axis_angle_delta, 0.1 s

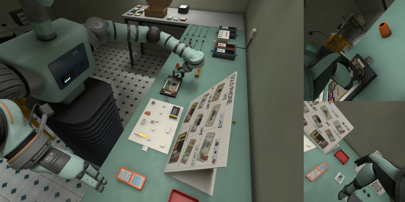R 437 -325 268, 0 0 -100, 100 0 0, 81, tips 13 -10 103, 18 89 104, 3 90 105. L 486 393 19, 0 0 -100, 100 -2 0, 0, tips 14 -33 90, 16 -42 91, 6 -37 58. Base. Camera 627 -355 629, -27 62 -74, 93 38 -2

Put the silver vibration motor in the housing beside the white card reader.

right position: 0.0 0.0 0.0; rotation: -0.28 0.94 -0.21 0.1
left position: -0.1 -0.8 0.4; rotation: -0.09 0.26 -0.96 0.3; gripper: 0.0; thumb: 0.0 0.0 0.0; index: 0.0 0.0 -0.1; middle: 0.0 0.0 0.0
base: 0.0 0.0 0.0
